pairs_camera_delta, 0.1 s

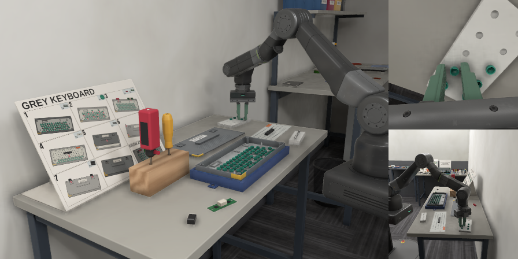R 218 -57 1658, 2 96 28, -100 0 8, 20. Base. Camera 448, -2 -96 -28

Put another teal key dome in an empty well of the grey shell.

position x=-1 y=-1 z=+2 rotation rx=+0.0 ry=+0.0 rz=+0.1 | base forward=+0 left=+0 turn_left=+0.0
